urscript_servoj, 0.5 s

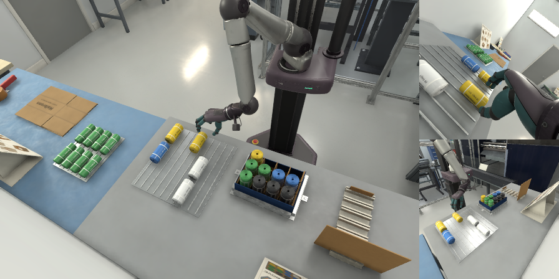R joints 47 52 29 122 56 -71 -21, 426 -289 94, 12 -36 -93, 18 -91 38, 54, tips 15 12 124, 24 81 125, 6 81 125, -10 40 66, -21 39 60. Torso joints 756. Base. Camera 1073 85 955, -55 -31 -78, -37 92 -11
servoj([0.8215, 0.9126, 0.5068, 2.1229, 0.9763, -1.2409, -0.3629])
rq_move(111)
set_thumb([0.015, 0.012, 0.124])
set_index([0.024, 0.081, 0.125])
set_middle([0.006, 0.081, 0.125])
set_ring([-0.010, 0.040, 0.066])
set_little([-0.021, 0.039, 0.060])
set_torso([0.756])
set_base([0.000, 0.000, 0.0000])

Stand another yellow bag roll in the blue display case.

servoj([1.0195, 0.9020, 0.5780, 2.0124, 1.1613, -0.9930, -0.3710])
rq_move(112)
set_ring([-0.010, 0.041, 0.066])
set_little([-0.021, 0.039, 0.059])
set_torso([0.755])
set_base([0.000, 0.000, 0.0005])
